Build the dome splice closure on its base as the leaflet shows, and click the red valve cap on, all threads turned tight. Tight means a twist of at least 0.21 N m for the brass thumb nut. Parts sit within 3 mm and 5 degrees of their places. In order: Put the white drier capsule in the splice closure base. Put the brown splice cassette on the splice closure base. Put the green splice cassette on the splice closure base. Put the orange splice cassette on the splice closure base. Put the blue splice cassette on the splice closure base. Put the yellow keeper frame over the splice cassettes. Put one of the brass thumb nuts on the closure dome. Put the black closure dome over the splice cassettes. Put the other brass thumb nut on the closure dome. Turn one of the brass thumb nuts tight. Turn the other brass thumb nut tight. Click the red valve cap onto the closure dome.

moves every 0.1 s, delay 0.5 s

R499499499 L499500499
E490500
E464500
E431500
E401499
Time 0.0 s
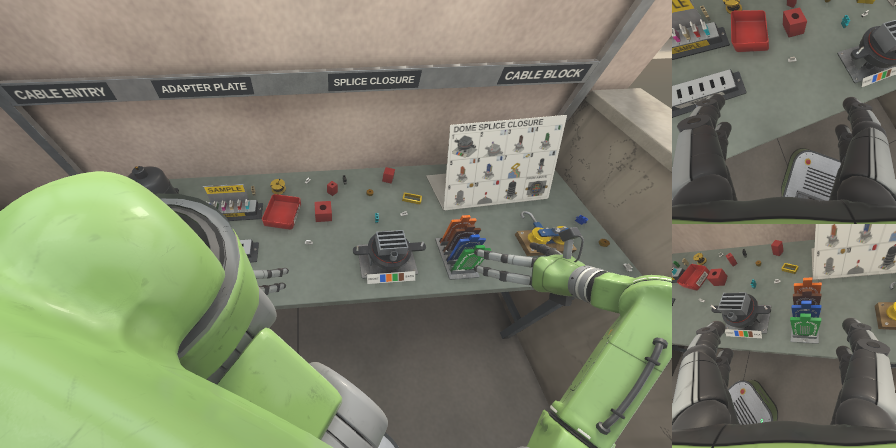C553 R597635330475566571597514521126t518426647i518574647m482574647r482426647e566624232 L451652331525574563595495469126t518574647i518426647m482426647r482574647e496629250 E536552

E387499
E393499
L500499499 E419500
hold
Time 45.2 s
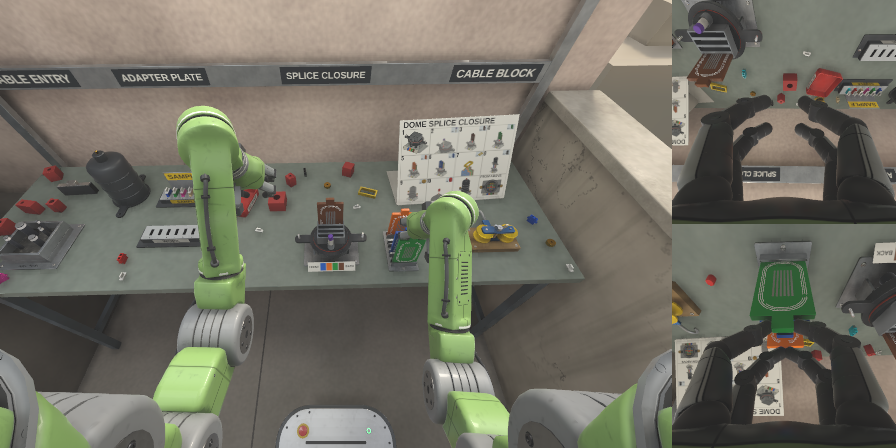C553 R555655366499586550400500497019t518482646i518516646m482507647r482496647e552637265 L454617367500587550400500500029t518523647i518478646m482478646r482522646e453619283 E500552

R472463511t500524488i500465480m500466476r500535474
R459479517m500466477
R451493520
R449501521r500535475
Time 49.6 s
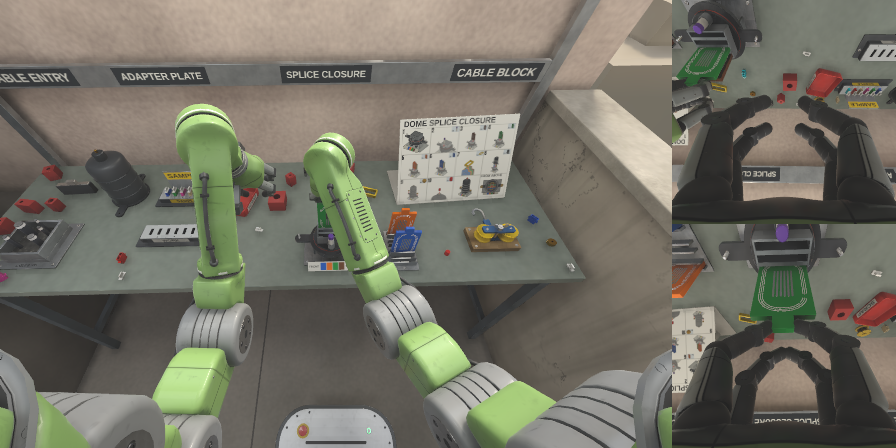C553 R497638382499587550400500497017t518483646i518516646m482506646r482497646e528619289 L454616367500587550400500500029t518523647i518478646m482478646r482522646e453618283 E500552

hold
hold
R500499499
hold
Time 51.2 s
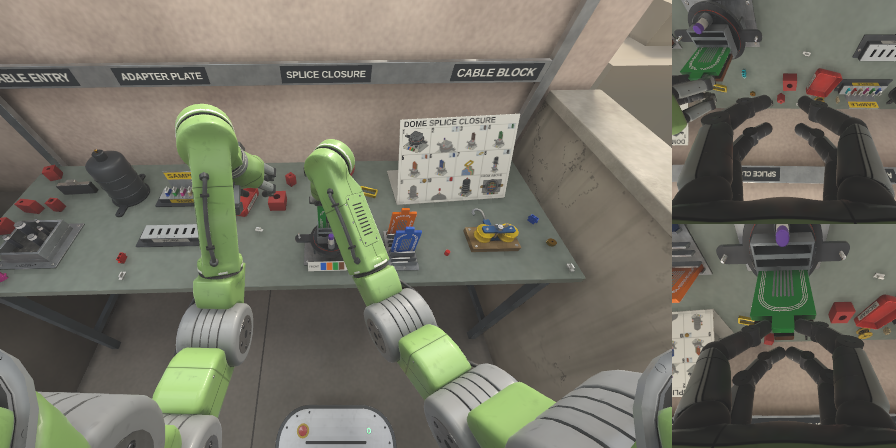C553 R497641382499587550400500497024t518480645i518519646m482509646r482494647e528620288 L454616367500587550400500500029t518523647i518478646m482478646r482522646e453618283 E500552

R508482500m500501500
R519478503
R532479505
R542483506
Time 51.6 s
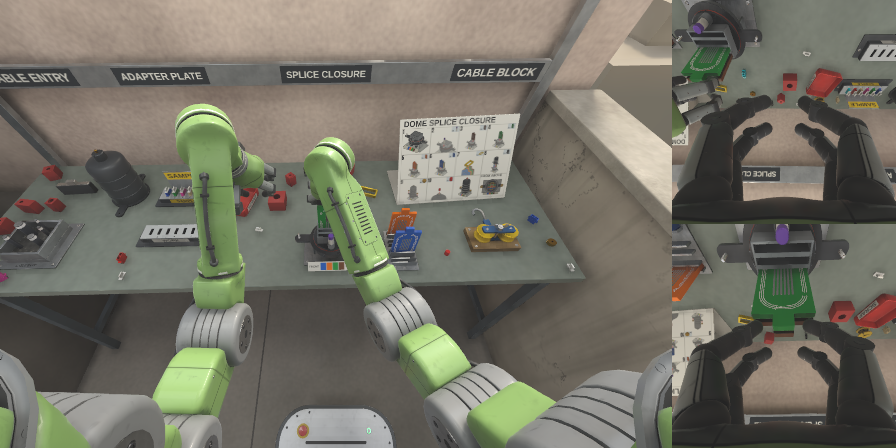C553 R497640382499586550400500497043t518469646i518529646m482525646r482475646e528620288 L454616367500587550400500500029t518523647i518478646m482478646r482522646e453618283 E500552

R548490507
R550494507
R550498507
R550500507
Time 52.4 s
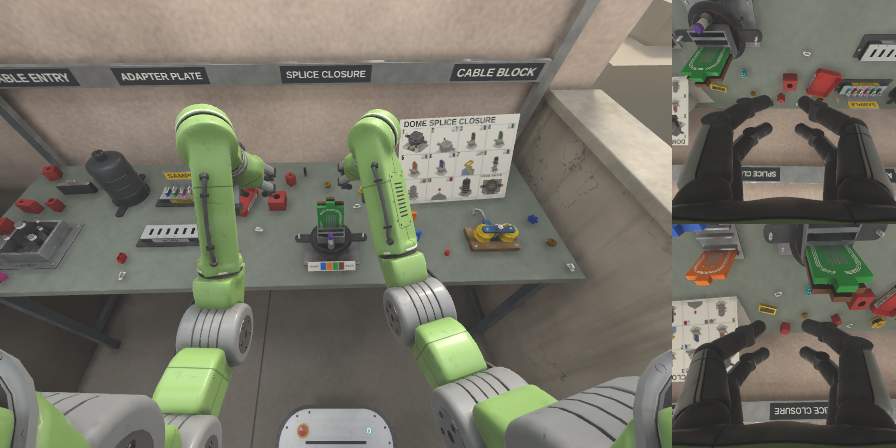C553 R519628386498587550400500497039t518472646i518528646m482527646r482473646e537616292 L454616367500587550400500500029t518523647i518478646m482478646r482522646e453618283 E500552

R529540504
R527540503
R521535502
R512527501
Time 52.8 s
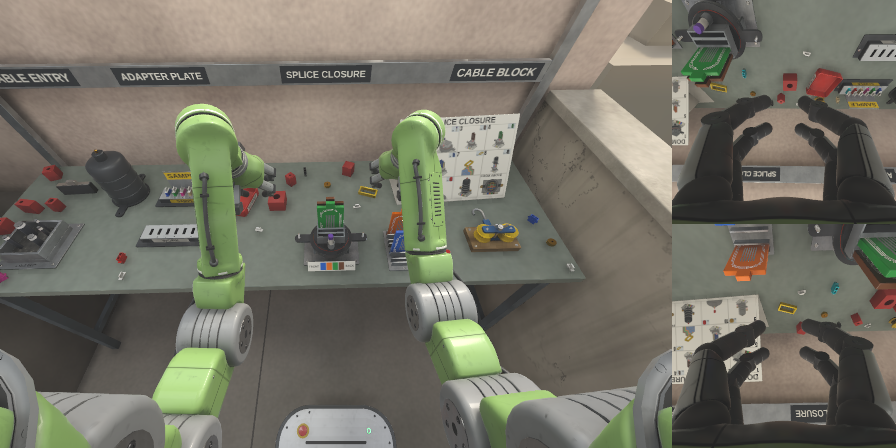C553 R539632389498587550400500497039t518472646i518528646m482527646r482473646e546618293 L454616367500587550400500500029t518523647i518478646m482478646r482522646e453618283 E500552

R504519499
R501513499
R499507499
R499502499
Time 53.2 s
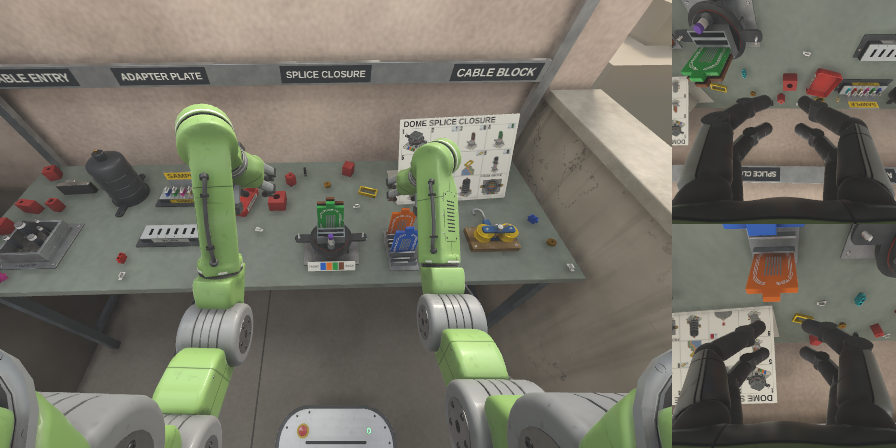C553 R551649392498587550400500497039t518472646i518528646m482527646r482473646e551624289 L454616367500587550400500500029t518523647i518478646m482478646r482522646e453618283 E500552

hold
hold
hold
hold
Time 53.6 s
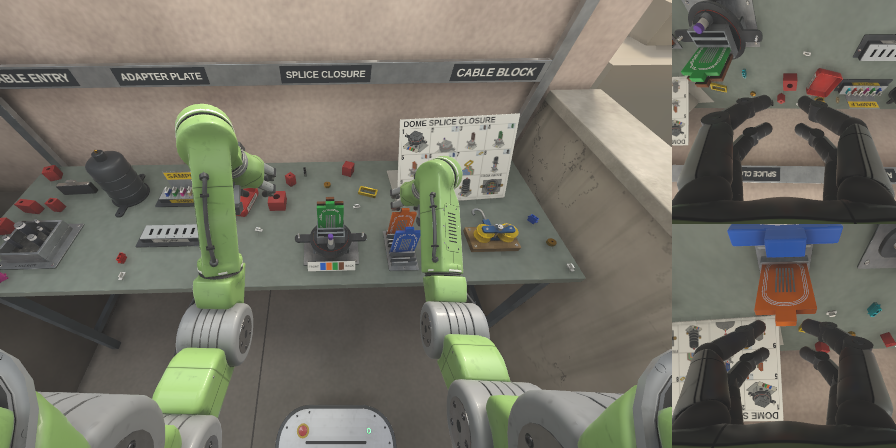C553 R555658392498587550400500497039t518472646i518528646m482527646r482473646e552627287 L454616367500587550400500500029t518523647i518478646m482478646r482522646e453618283 E500552

hold
R499499499
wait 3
R500501499500501500500t500504500i500496500m500496500r500504500
R499503499
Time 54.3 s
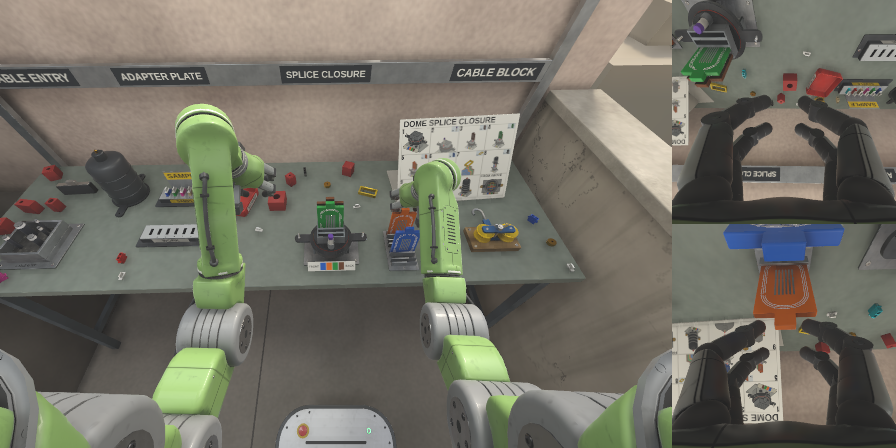C553 R554659392498587550400500497039t518472646i518528646m482527646r482473646e552627287 L454616367500587550400500500029t518523647i518478646m482478646r482522646e453618283 E500552

R499503499m500496500r500505500
Rt500504500i500496500m500496500r500504500
Ri500496500m500496500r500504500
Rt500504500m500496500r500504500
Rt500504500i500496500m500496500r500504500
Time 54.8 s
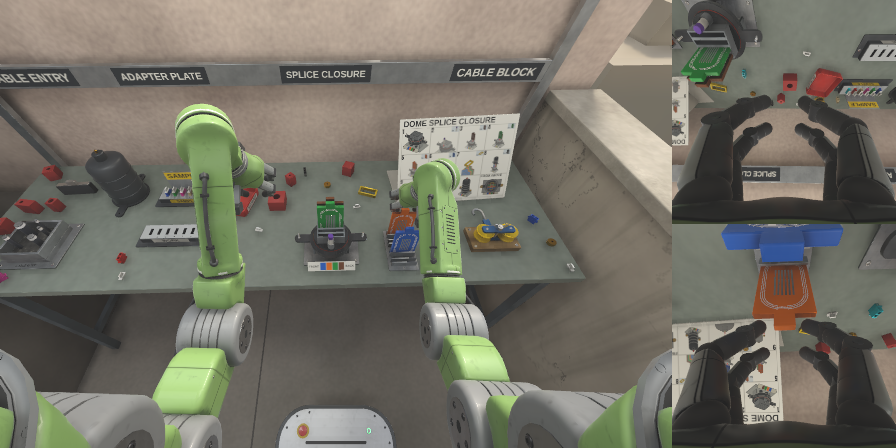C553 R554660392499587550400500498036t518474646i518526646m482525646r482475646e552627287 L454616367500587550400500500029t518523647i518478646m482478646r482522646e453618283 E500552

Ri500496500m500496500r500504500
Rt500504500m500496500r500504500
Rt500499500i500501500m500496500r500504500
Rm500496500r500504500
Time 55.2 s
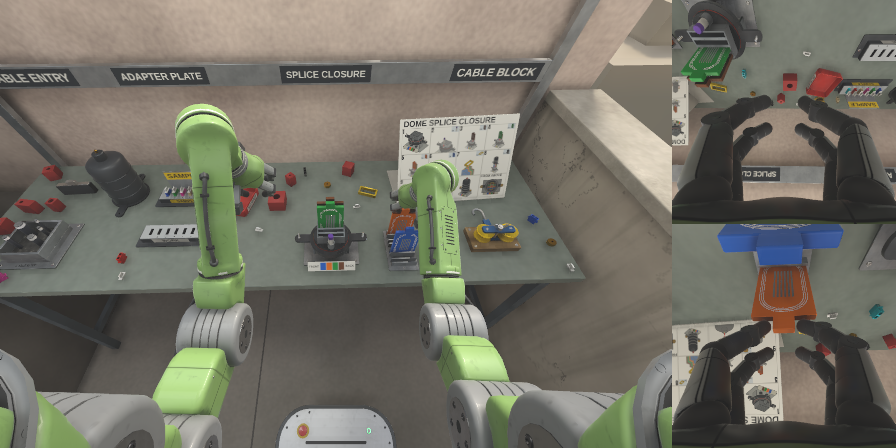C553 R554660392499587550400500498026t518479646i518521646m482521646r482480646e552628287 L454616367500587550400500500029t518523647i518478646m482478646r482522646e453618283 E500552

Rm500496500r500504500
Rm500496500r500505500
Rm500496500
Rm500495500r500505500
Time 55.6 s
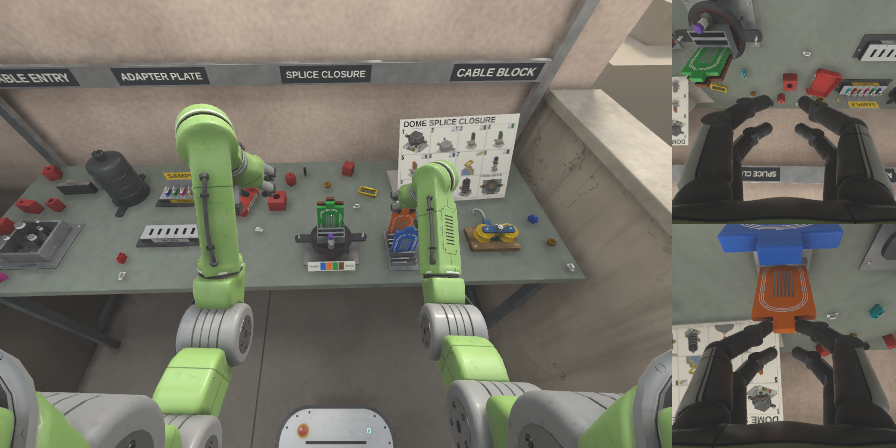C553 R554660392499587550400500498022t518482646i518519646m482516646r482484646e552628287 L454616367500587550400500500029t518523647i518478646m482478646r482522646e453618283 E500552

Rm500495500r500505500
Rm500495500r500505500
R500498499m500499500r500501500
R500496499t500510497i500485495m500486493r500514493
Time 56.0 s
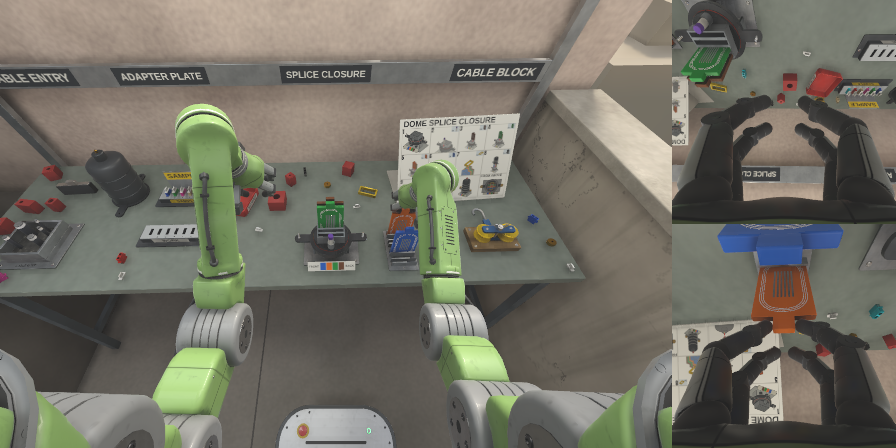C553 R554660392499587550400500498024t518480646i518520646m482512646r482489646e552628287 L454616367500587550400500500029t518523647i518478646m482478646r482522646e453618283 E500552

R500492499t500501500i500498500m500497499r500503499
R500480499i500499500m500497499r500503499
R500466499t500510496i500486495m500484492r500516492
R500456499t500521491i500472486m500471482r500529482
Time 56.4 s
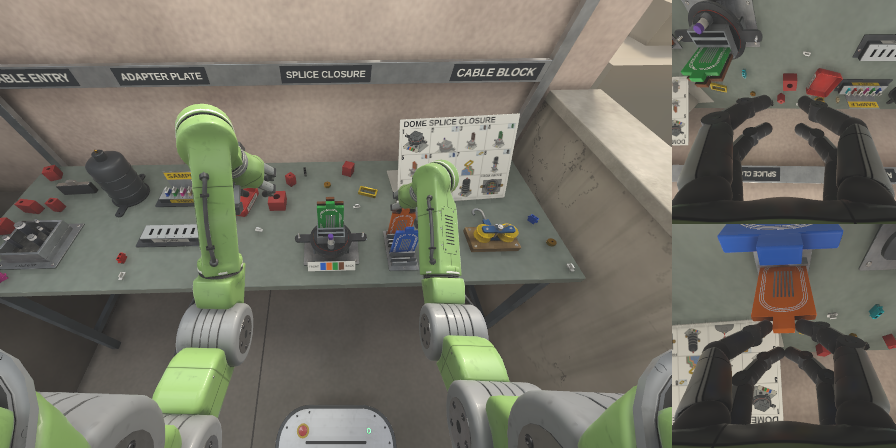C553 R554660392499587550400500498024t518480646i518520646m482507647r482493647e552628287 L454616367500587550400500500029t518523647i518478646m482478646r482522646e453618283 E500552

R500451498t500525488i500466482m500466477r500535476
R499448498
R497447498m500466477
R486452494
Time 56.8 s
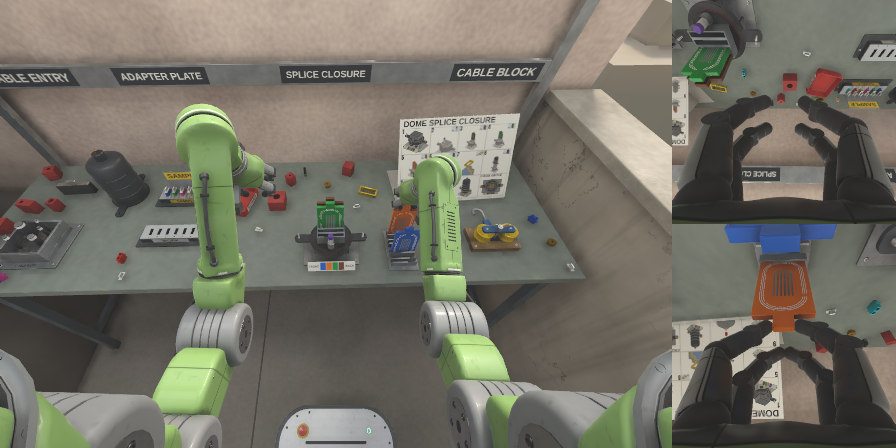C553 R554655392499586550400500498022t518481646i518519646m482507647r482494647e552627287 L454616367500587550400500500029t518523647i518478646m482478646r482522646e453618283 E500552

R474462487
R461479481
R453493478
R450501477
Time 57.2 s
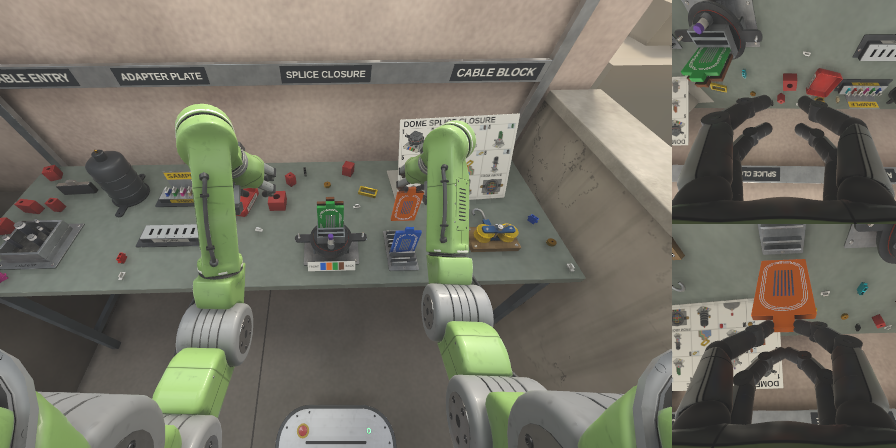C553 R554634392499586550400500498018t518484646i518517645m482505646r482496646e552619292 L454616367500587550400500500029t518523647i518478646m482478646r482522646e453618283 E500552

R450501477500499500500
R451502481
R453502486
R456502491
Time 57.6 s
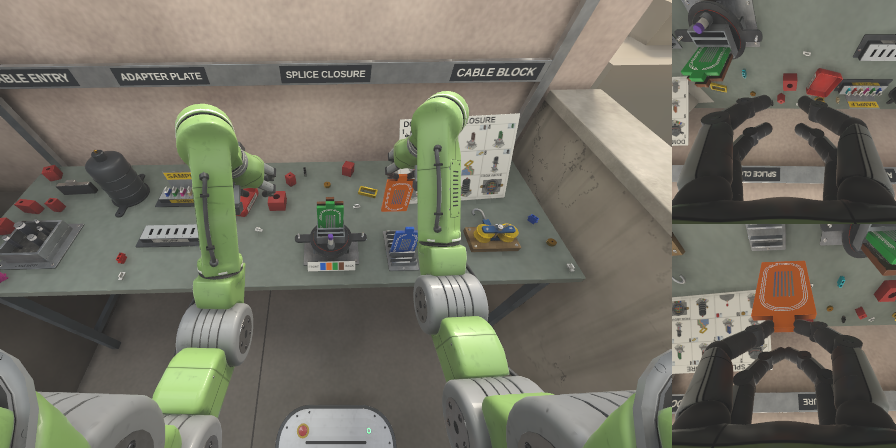C553 R541621386499586550400500498018t518484646i518517645m482505646r482496646e548613294 L454616367499587550400500500029t518523647i518478646m482478646r482522646e453618283 E500552

R458501495
R460502497
R463503498
R474508498
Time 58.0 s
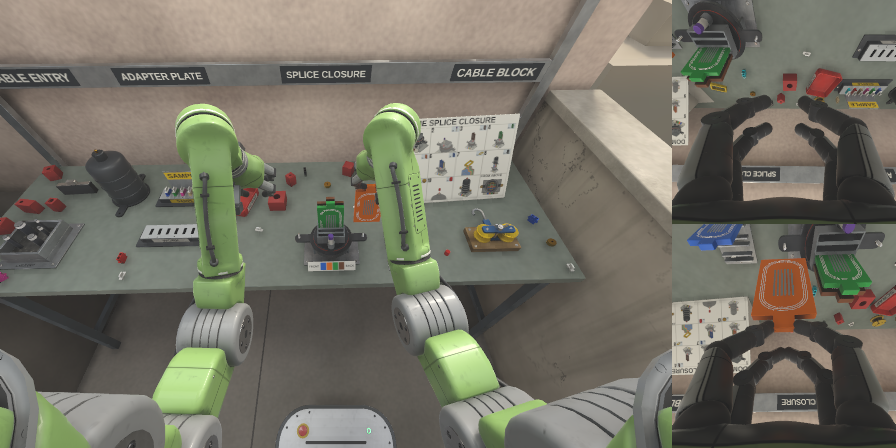C553 R520622378499586551400501497018t518484646i518517645m482505646r482496646e539615288 L454616367500587550400500500029t518523647i518478646m482478646r482522646e453618283 E500552

R486513499
R496514500
R500510500
R501505499
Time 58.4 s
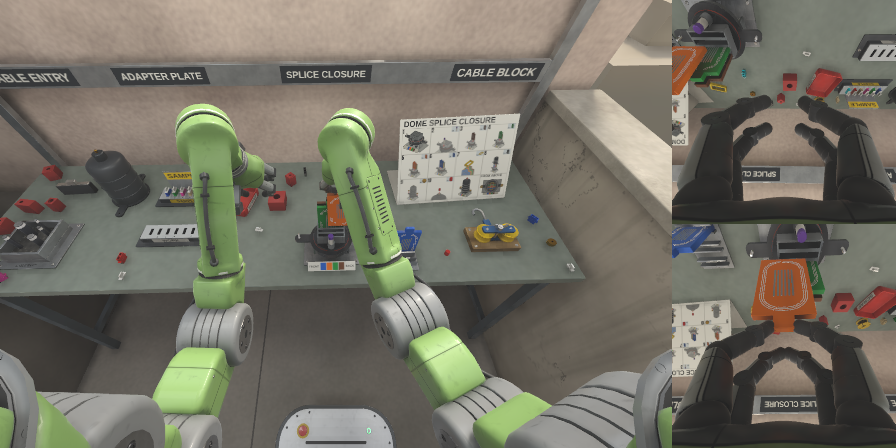C553 R503623377499586550400501497018t518484646i518517645m482505646r482496646e530613287 L454616367500587550400500500029t518523647i518478646m482478646r482522646e453618283 E500552

R501501499
hold
hold
hold
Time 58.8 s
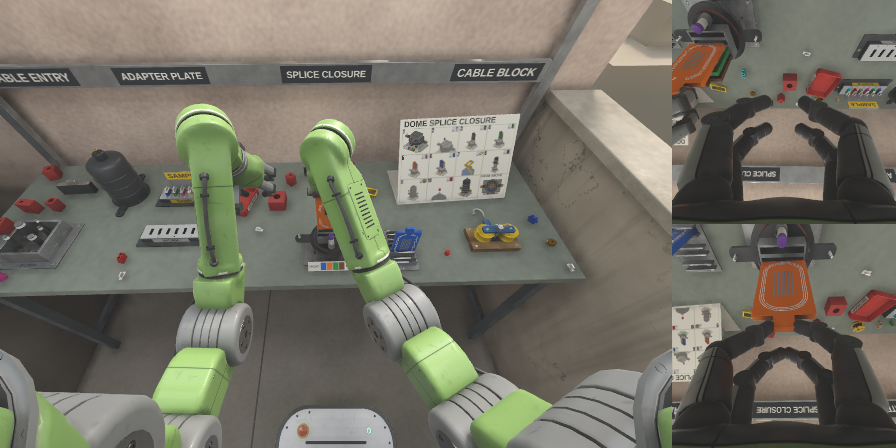C553 R497628377499587550400500497018t518484646i518517645m482505646r482496646e527614287 L454616367500587550400500500029t518523647i518478646m482478646r482522646e453618283 E500552

hold
hold
R502500498
hold
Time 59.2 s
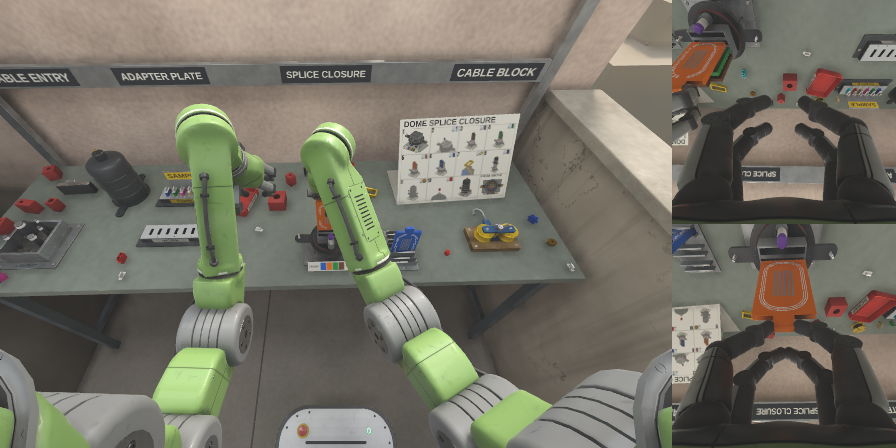C553 R497629377499586550400500497018t518484646i518517645m482505646r482496646e528615286 L454616367500587550400500500029t518523647i518478646m482478646r482522646e453618283 E500552

R501499499
hold
hold
R501501500500501500500
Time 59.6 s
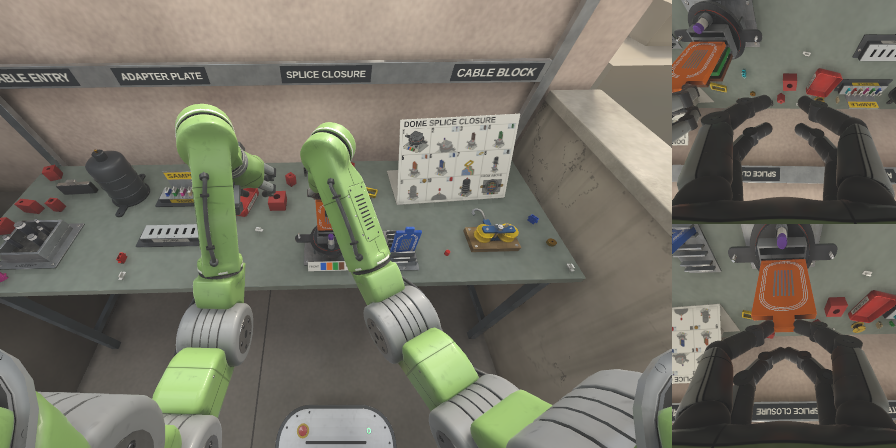C553 R497629377499586550400500497018t518484646i518517645m482505646r482496646e528615286 L454616367500587550400500500029t518523647i518478646m482478646r482522646e453618283 E500552

R501503501
R501504500501501500500
R501504499
R501504499
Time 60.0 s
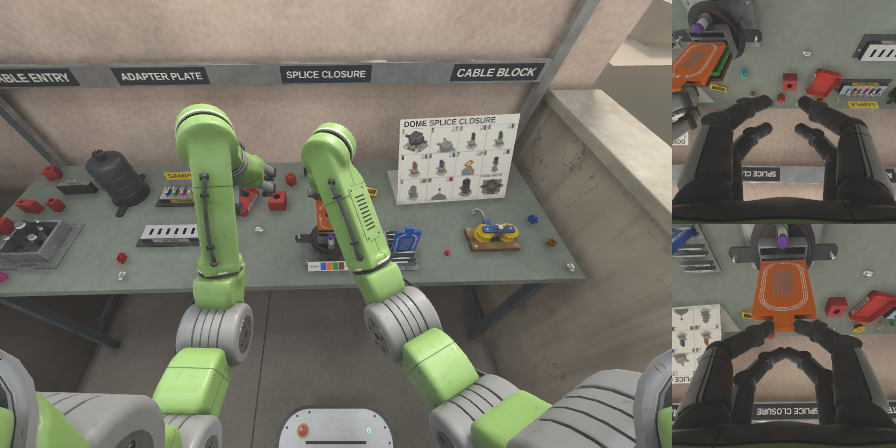C553 R497629377499586550400500497018t518484646i518517645m482505646r482496646e528615286 L454616367500587550400500500029t518523647i518478646m482478646r482522646e453618283 E500552

R501504499
R501505499
R500505499
R500505499
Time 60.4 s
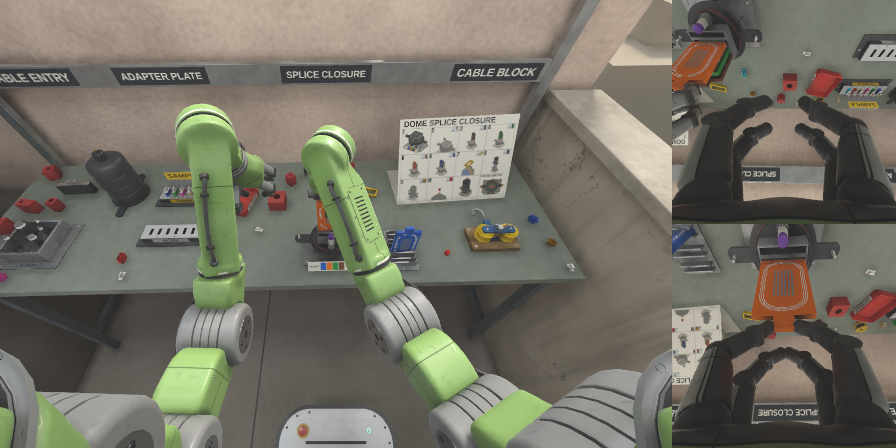C553 R497631378499586551400500499018t518484646i518517645m482505646r482496646e528616286 L454616367500587550400500500029t518523647i518478646m482478646r482522646e453618283 E500552

R501504498
R501504498
R501504499
R501505499
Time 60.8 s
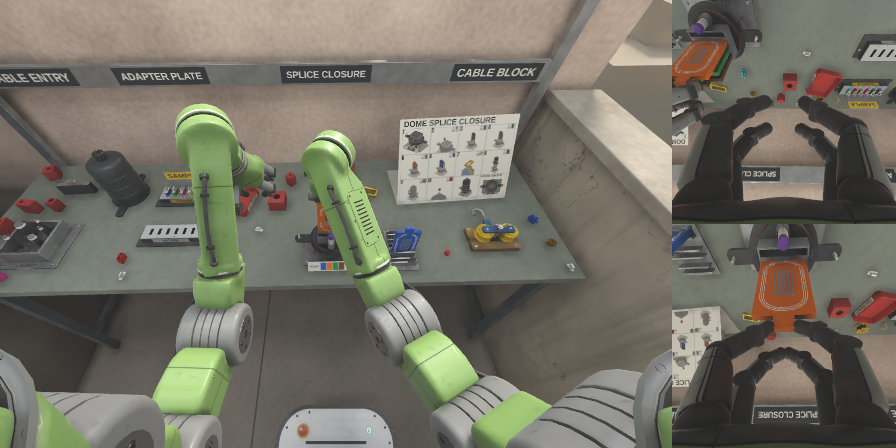C553 R497633378500586551400500499018t518484646i518517645m482505646r482496646e528617286 L454616367500587550400500500029t518523647i518478646m482478646r482522646e453618283 E500552

R501505499
R500504499
R500504498
R501505498
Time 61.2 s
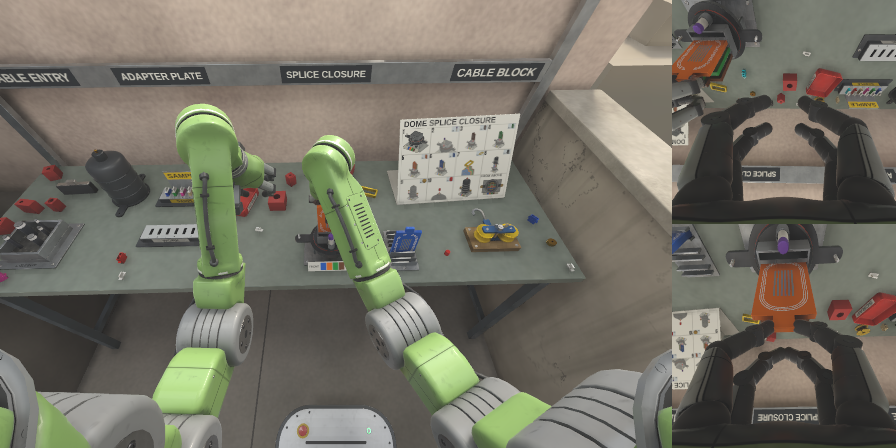C553 R497635378500586551400500499018t518484646i518517645m482505646r482496646e528618285 L454616367500587550400500500029t518523647i518478646m482478646r482522646e453618283 E500552

R501505499
R501505499
R501504499
hold
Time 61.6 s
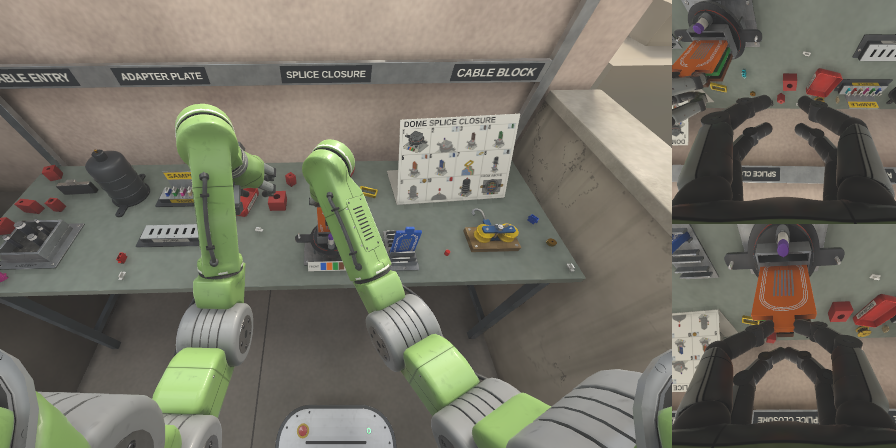C553 R497638378500586551400500499018t518484646i518517645m482505646r482496646e529619284 L454616367500587550400500500029t518523647i518478646m482478646r482522646e453618283 E500552

hold
hold
R500500499t500512495i500482493m500481490r500519490
R500501499t500501500i500499500m500499500r500501500
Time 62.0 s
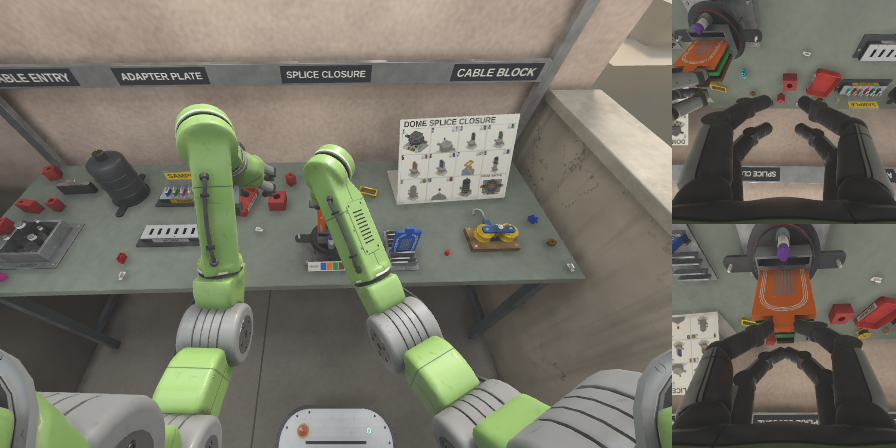C553 R497640378500586551400500499018t518484646i518517645m482505646r482496646e529620284 L454616367500587550400500500029t518523647i518478646m482478646r482522646e453618283 E500552

Rt500499500i500501500m500501500r500499500
R501499498t500498500i500501500m500501500r500499500
Ri500501499m500501499r500499499
Rt500498499i500502499m500502499r500498499
Rt500491500i500509500m500512500r500488500
R501497499t500489501i500512501m500518501r500481501
R501495499t500492501i500509501
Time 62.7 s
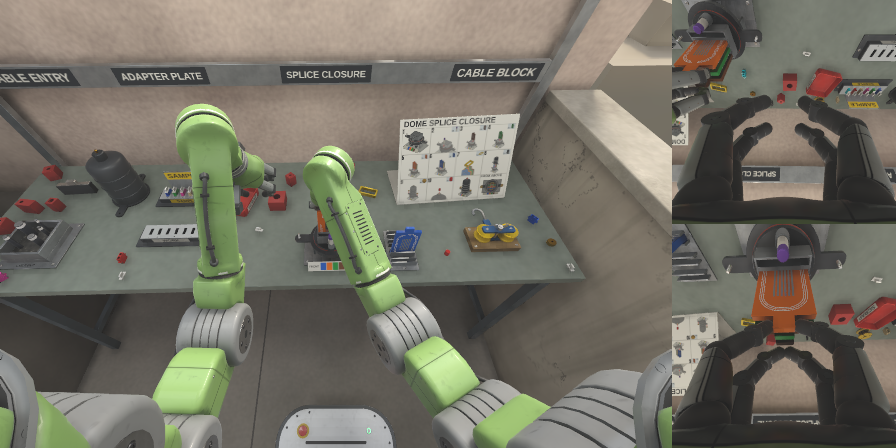C553 R497641378500586551400500499022t518482646i518519646m482507647r482494647e529620284 L454616367500587550400500500029t518523647i518478646m482478646r482522646e453618283 E500552

R501493499t500498501i500503501m500510500r500489500
R500489499t500502501i500498501
R503483499t500502500i500497500
R517478498m500501500
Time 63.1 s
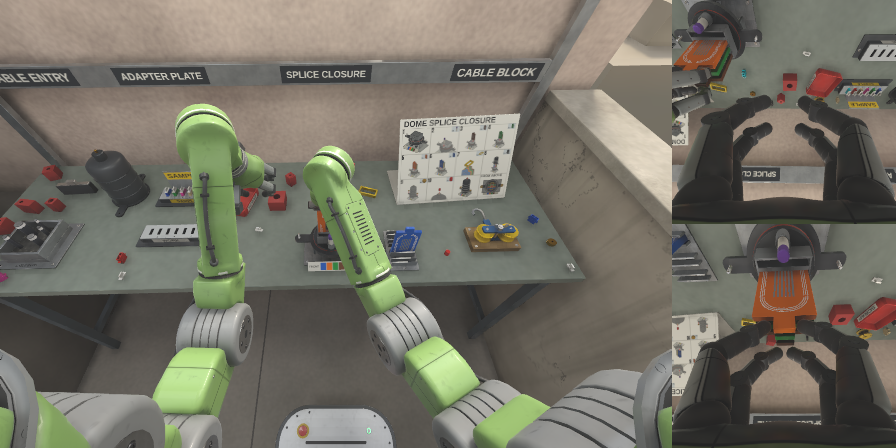C553 R497641377500586551400500499032t518476646i518524645m482513646r482488646e529620283 L454616367500587550400500500029t518523647i518478646m482478646r482522646e453618283 E500552

R533478497
R546482496i500499500
R553488495
R557494495499500500500
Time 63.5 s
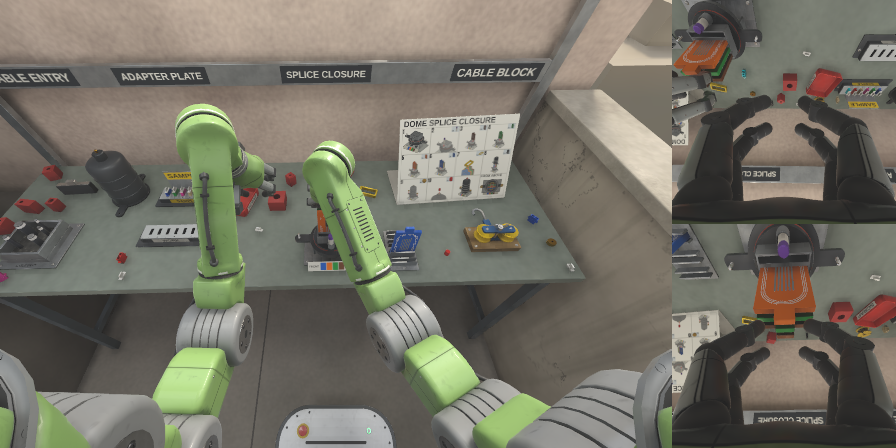C553 R497637378500586551400500499041t518472647i518529647m482526646r482474647e529619284 L454616367500587550400500500029t518523647i518478646m482478646r482522646e453618283 E500552

R557499496
R554506496
R550515496
R543528496
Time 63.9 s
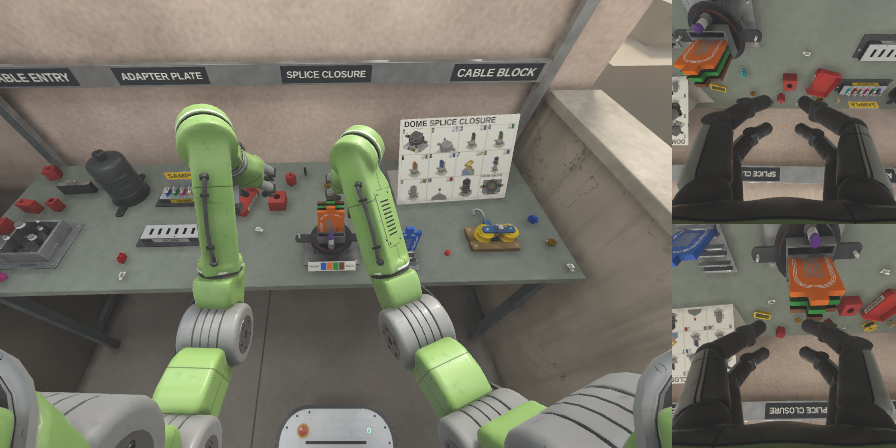C553 R512629377499586551400500498038t518473647i518527646m482526646r482473647e534618284 L454616367500587550400500500029t518523647i518478646m482478646r482522646e453618283 E500552

R537539496
R533545497500500499500
R530544497e510521487 Le500499501
R521538497
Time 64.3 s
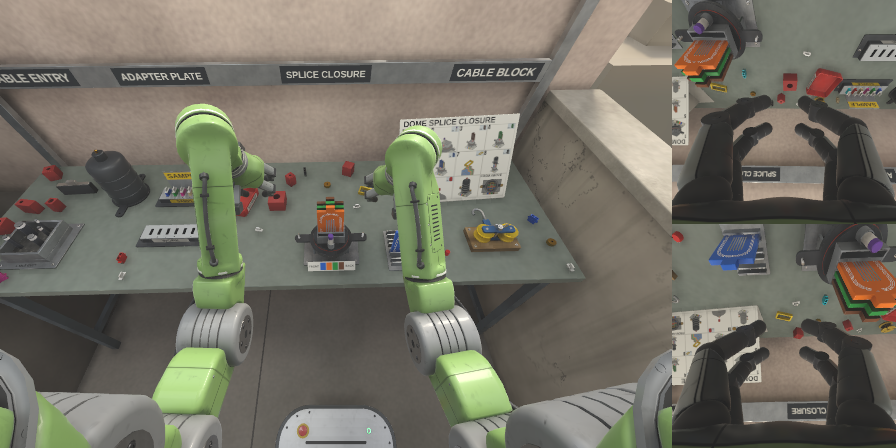C553 R535630375499586550400500498038t518473647i518527646m482526646r482473647e544620282 L454616367500587550400500500029t518523647i518478646m482478646r482522646e453618283 E500552

R511528498500500500500
R504518499
R500512499
R499506499
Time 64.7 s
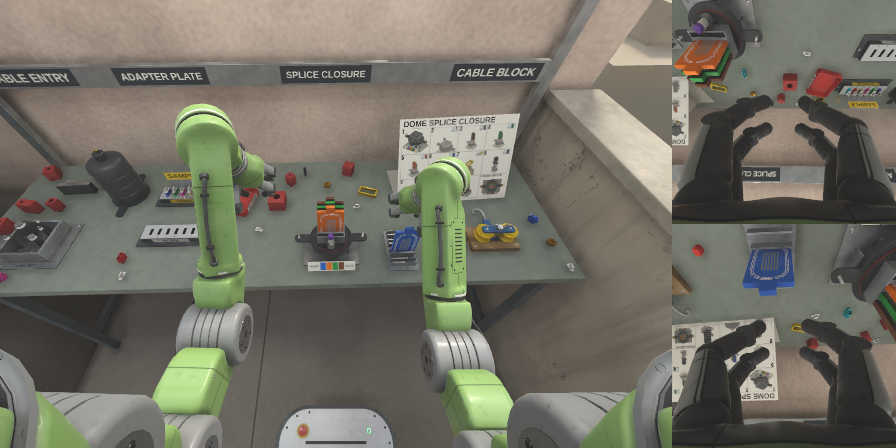C553 R551647374499587550400500498038t518473647i518527646m482526646r482473647e550627275 L454616367500587550400500500029t518523647i518478646m482478646r482522646e453618283 E500552

hold
hold
hold
hold
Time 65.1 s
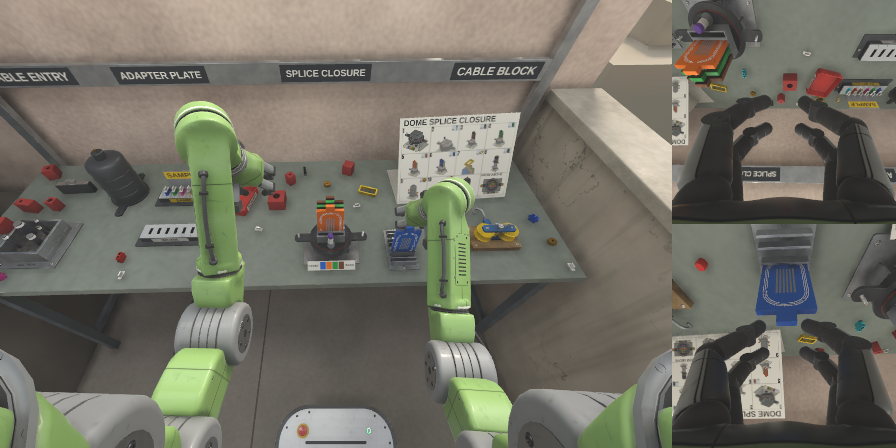C553 R555657374499587550400500498038t518473647i518527646m482526646r482473647e552631271 L454615367500587550400500500029t518523647i518478646m482478646r482522646e453617283 E500552

hold
hold
R499499499
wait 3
R499501500t500505500i500495500m500495500r500505500e500495498
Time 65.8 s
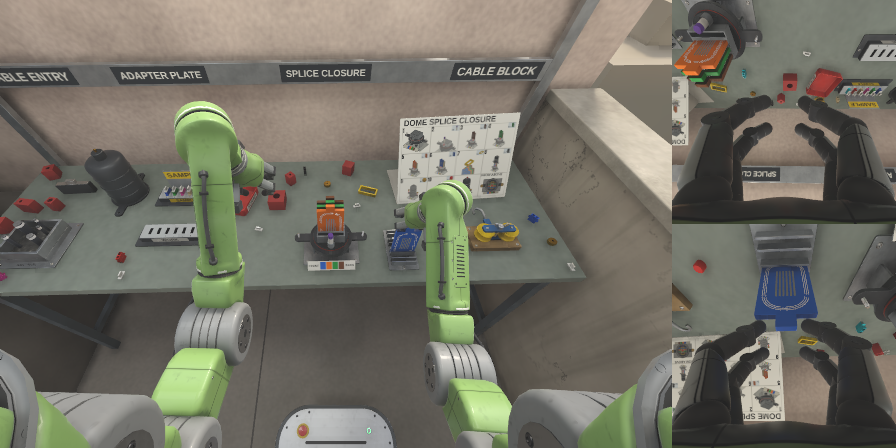C553 R555658374499587550400500498038t518473647i518527646m482526646r482473647e552632271 L454615367500587550400500500029t518523647i518478646m482478646r482522646e453617283 E500552

R499503500e500495498
R499503500t500505500i500495500r500505500e500498499
R499502499500499500500t500505500i500495500m500495500r500505500e500501500
Rt500505500i500495500m500495500r500505500e500500500
Rt500505500i500495500m500495500r500505500
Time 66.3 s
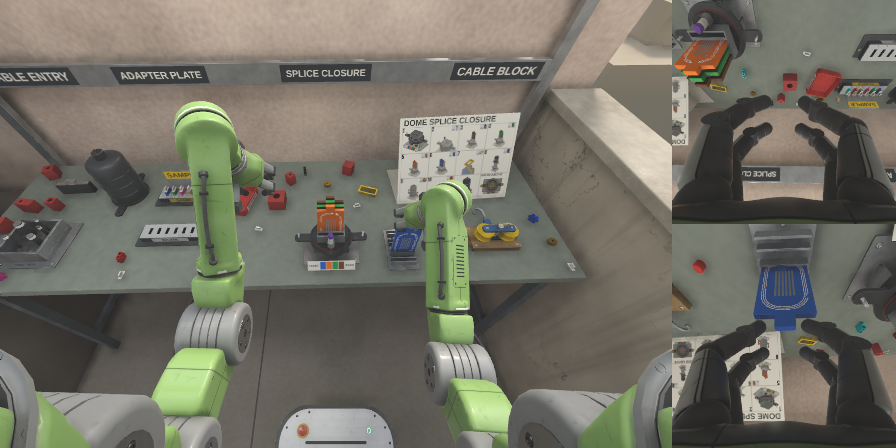C553 R555658374499587550400500498038t518473647i518527646m482526646r482473647e552632271 L454615367500587550400500500029t518523647i518478646m482478646r482522646e453617283 E500552

Rt500505500i500495500m500495500r500505500
Rt500499500i500500499m500495500r500505500
Rt500499500m500495500r500505500
Ri500500499m500495500r500505500
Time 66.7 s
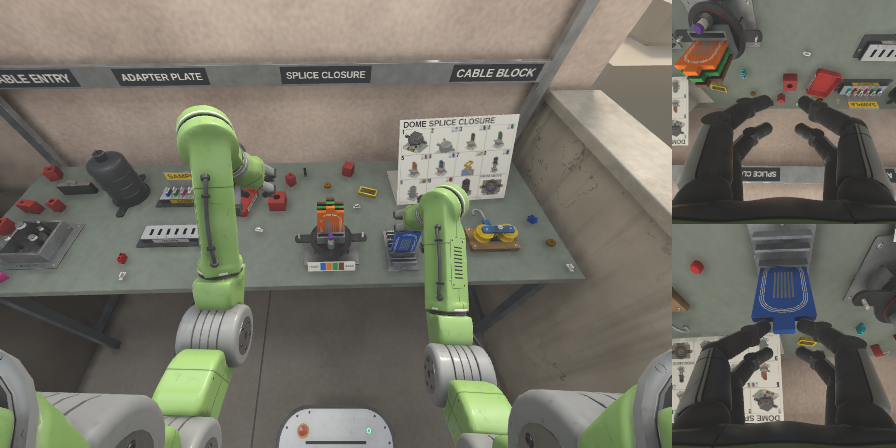C553 R554661375499587550400500497027t518479647i518522646m482521646r482479647e552632270 L454616367500587550400500500029t518523647i518478646m482478646r482522646e453618283 E500552

Rm500495500r500505500
Ri500501500m500495500r500505500
Rm500495500r500505500
Rm500495500r500505500
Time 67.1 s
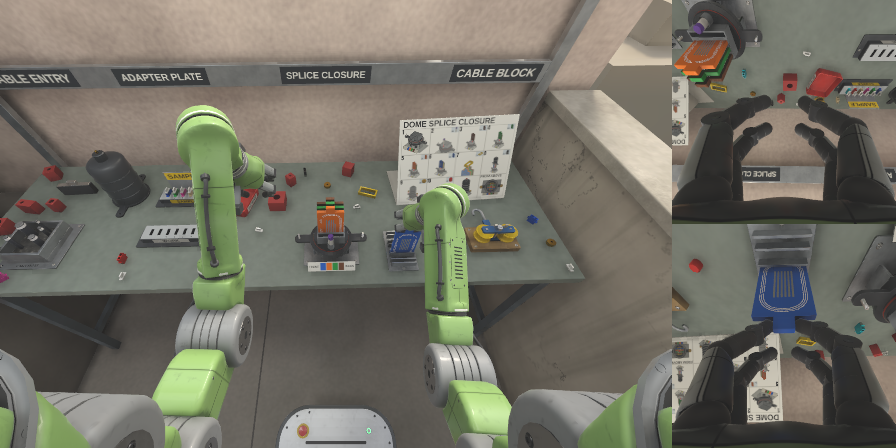C553 R554661375499587550400500497021t518482647i518519647m482515647r482485647e552632270 L454616367500587550400500500029t518523647i518478646m482478646r482522646e453618283 E500552

Rt500505499i500495499m500494498r500506498
Rt500516494i500480493m500481490r500519490
Rt500502500i500500501m500497500r500503500
Rt500509497i500488496m500486494r500514494
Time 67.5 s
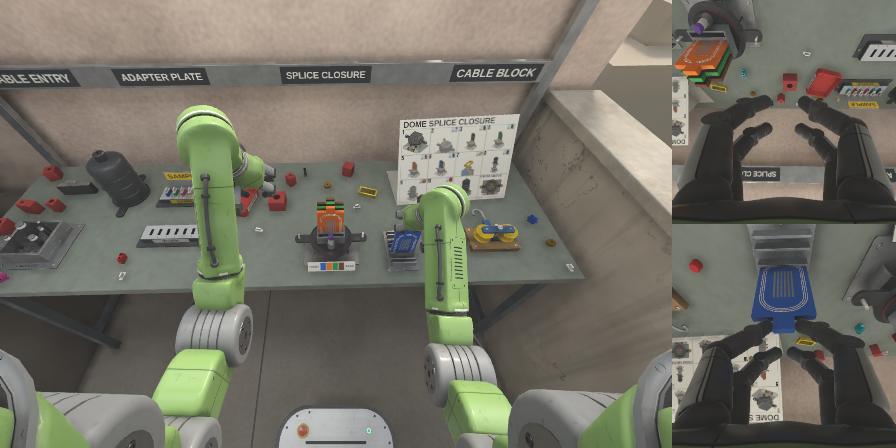C553 R554661375499587550400500497023t518481647i518520646m482510647r482490647e552632270 L454616367500587550400500500029t518523647i518478646m482478646r482522646e453618283 E500552

R500496499t500518491i500474488m500474484r500526484
R500492499t500525486i500464480m500465475r500535475
R500480499t500524487i500465481
R500468499t500524488r500535476
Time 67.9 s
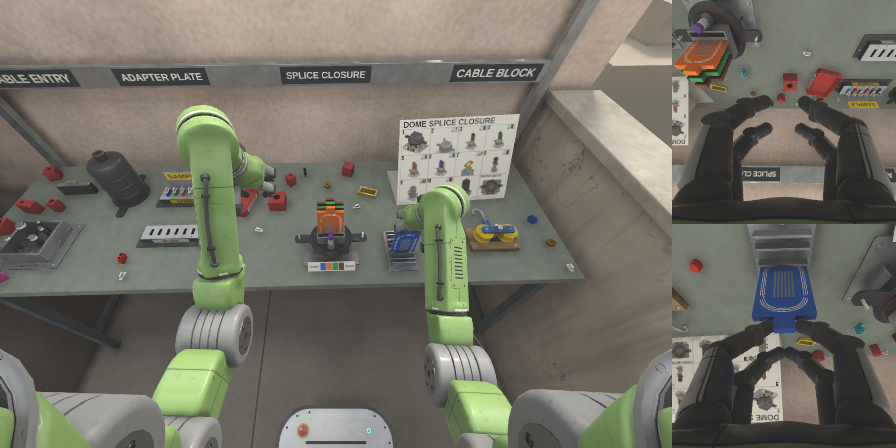C553 R554661375499587550400500497020t518483647i518519646m482506646r482494646e552632270 L454616367500587550400500500029t518523647i518478646m482478646r482522646e453618283 E500552

R500458499i500464481m500466476
R500454499
R500449499
R497448499
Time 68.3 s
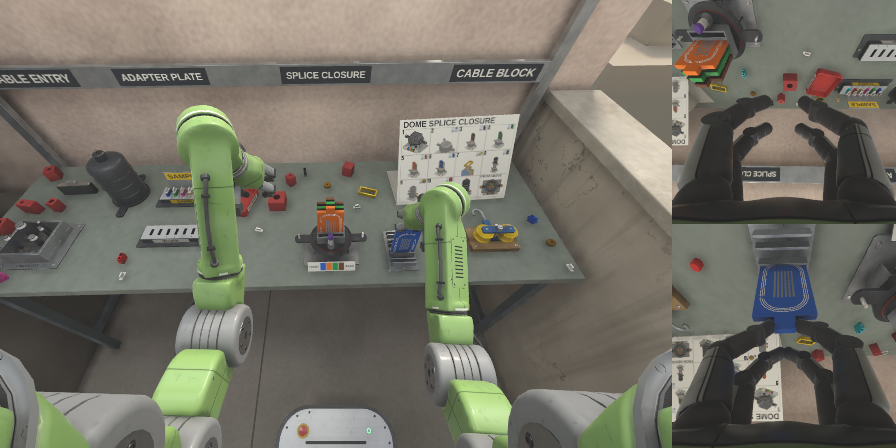C553 R554659375499587550400500497018t518485646i518519646m482505646r482495646e552632271 L454616367500587550400500500029t518523647i518478646m482478646r482522646e453618283 E500552

R487452498
R475460497
R461475497e485489509
R450491496e480497504
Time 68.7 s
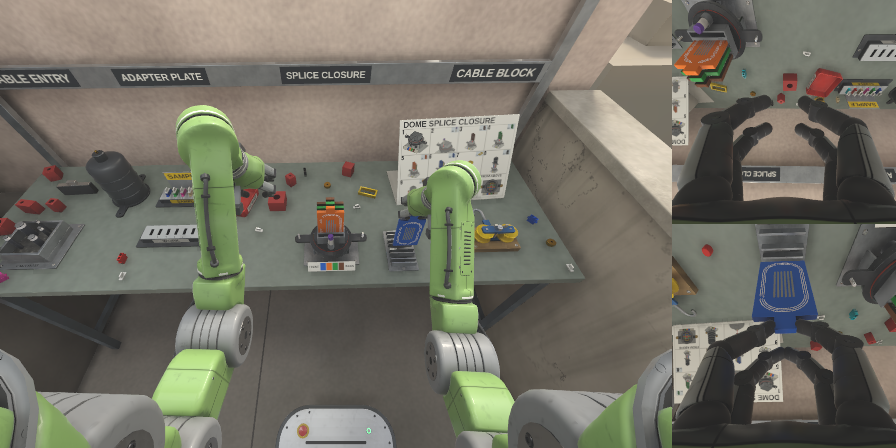C553 R554644374499587550400500497017t518485646i518519646m482505646r482495646e552626275 L454616367500587550400500500029t518523647i518478646m482478646r482522646e453618283 E500552

R446500496e478500500
R447501497501500500500e479499500
R450502497e479500502 Le500499501
R453502497
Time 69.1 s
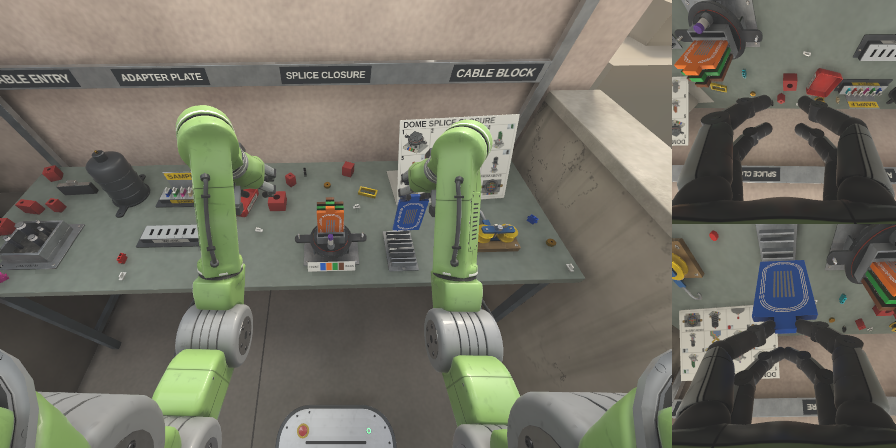C553 R549624374499587550400500497017t518485646i518519646m482505646r482495646e550617281 L454616367499587550400500500029t518523647i518478646m482478646r482522646e452618283 E500552

R457501498
R459501499
R461502500
R464503500
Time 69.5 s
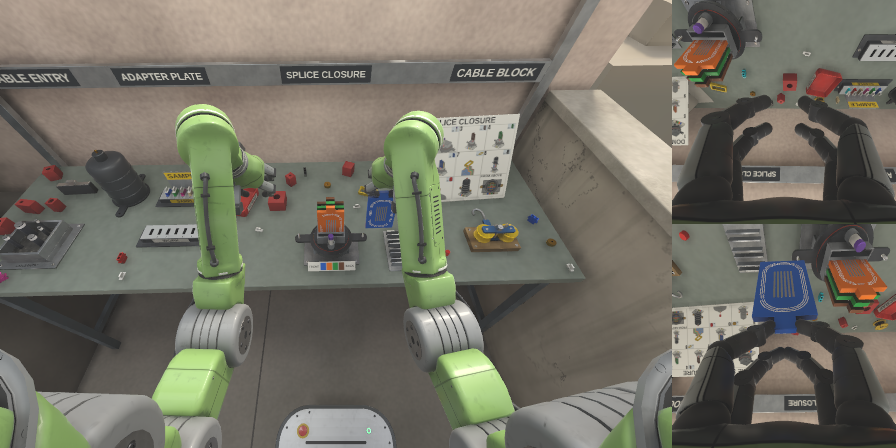C553 R528622373499586550400501497017t518485646i518519646m482505646r482495646e542615282 L454616367500587550400500500029t518523647i518478646m482478646r482522646e453618283 E500552

R475508500
R487513500
R496514500
R501510499
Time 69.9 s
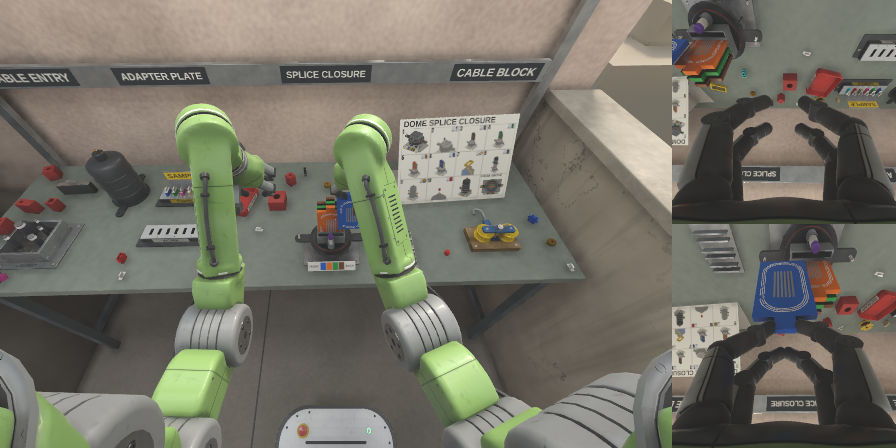C553 R509623373499586551400501497017t518485646i518519646m482505646r482495646e533614283 L454616367500587550400500500029t518523647i518478646m482478646r482522646e453617283 E500552

R502505499
hold
hold
hold
